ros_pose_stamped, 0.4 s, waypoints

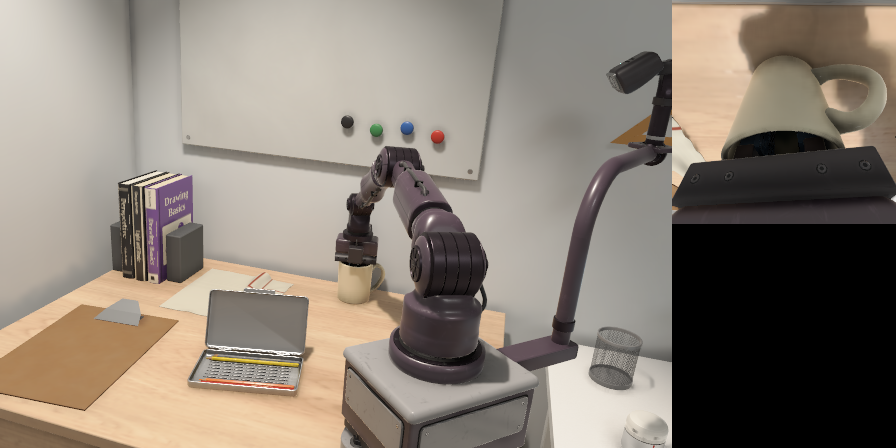R 529 -182 831, 0 0 -100, -56 -83 0, 23. Camera -545 471 1366, 83 -46 -31, -47 -88 6
pose: {position: {x: 0.5292, y: -0.1824, z: 0.8306}, orientation: {x: 0.956, y: -0.292, z: 0.001, w: 0.000}}
gripper: {position: 0.0228}

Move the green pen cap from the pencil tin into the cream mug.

pose: {position: {x: 0.5293, y: -0.1825, z: 0.8490}, orientation: {x: 0.956, y: -0.293, z: 0.001, w: 0.000}}
gripper: {position: 0.0280}
